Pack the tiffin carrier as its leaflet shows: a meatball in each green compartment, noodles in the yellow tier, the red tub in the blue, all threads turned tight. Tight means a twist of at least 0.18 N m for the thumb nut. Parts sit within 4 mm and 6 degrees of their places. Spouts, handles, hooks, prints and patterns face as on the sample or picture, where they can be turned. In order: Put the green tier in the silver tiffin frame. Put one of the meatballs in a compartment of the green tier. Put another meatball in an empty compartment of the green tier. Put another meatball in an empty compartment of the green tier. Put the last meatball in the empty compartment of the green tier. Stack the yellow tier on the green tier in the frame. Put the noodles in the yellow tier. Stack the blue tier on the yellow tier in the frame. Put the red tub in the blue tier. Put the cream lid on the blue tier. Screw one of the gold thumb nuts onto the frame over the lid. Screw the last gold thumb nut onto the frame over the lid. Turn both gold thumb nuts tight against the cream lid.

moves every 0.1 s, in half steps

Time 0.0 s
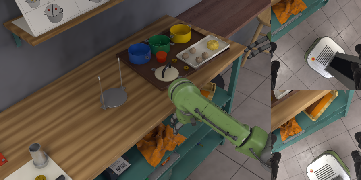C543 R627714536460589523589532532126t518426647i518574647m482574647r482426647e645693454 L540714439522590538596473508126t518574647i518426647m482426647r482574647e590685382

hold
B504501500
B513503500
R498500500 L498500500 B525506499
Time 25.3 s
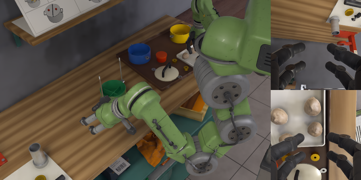C543 R563732568500600500559500420037t518473647i518527647m482527647r482473647e591692500 L457683419437567540446500416036t518526647i518474646m482474646r482526646e538706397

R500498498
hold
hold
hold
R498500498
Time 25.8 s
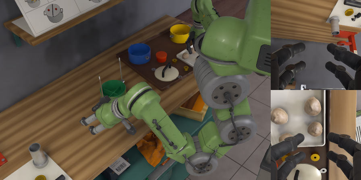C543 R562732568500600500560500420037t518473647i518527647m482527647r482473647e591692500 L457683419437567540446500416036t518526647i518474646m482474646r482526646e538706397

hold
R500498498
hold
hold
R502512498
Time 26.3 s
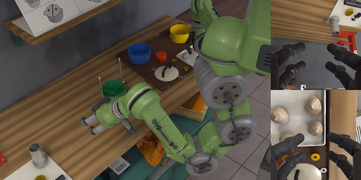C543 R562732568500600500560500420037t518473647i518527647m482527647r482473647e591692500 L457683419437567541446500416036t518526647i518474646m482474646r482526646e538706397

R502526498
R502534498
R502536498
R502528500
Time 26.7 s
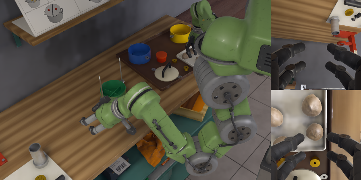C543 R562739568500600500560500420037t518473647i518527647m482527647r482473647e592695500 L457683419437567541446500416036t518526647i518474646m482474646r482526646e538706397

R502518498
hold
R500502498
hold
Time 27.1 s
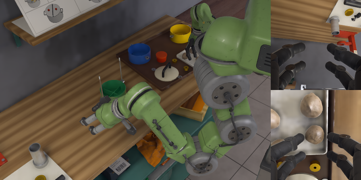C543 R562741568500600500560500420037t518473647i518527647m482527647r482473647e592697499 L457683419437567541446500416036t518526647i518474646m482474646r482526646e538706397

hold
Rt500504500i500497500m500497500r500503500
R502498498t500509500i500491500m500491500r500509500
Rt500512500i500488500m500488500r500512500
Rt500503499i500496499m500496499r500504499
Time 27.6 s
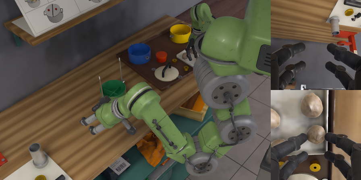C543 R562741568500600500560500420027t518479648i518522647m482521647r482480647e592697499 L457683419437567541446500416036t518526647i518474646m482474646r482526646e538706397

R500496498t500501498i500497498m500499499r500501499
R496482496
R488464494500496500500t500506499i500494499m500498500r500502500
R467450481500490500500
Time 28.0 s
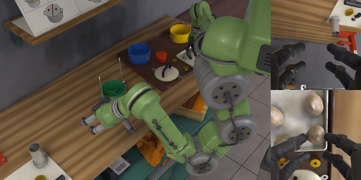C543 R561737568500600500560500420027t518479646i518522646m482519646r482481646e591695500 L457683419437567540446500416036t518526647i518474646m482474646r482526646e538706397

R443444470500482500500
R425444462500478500500
R417450458498478500500
R415452458498476500500
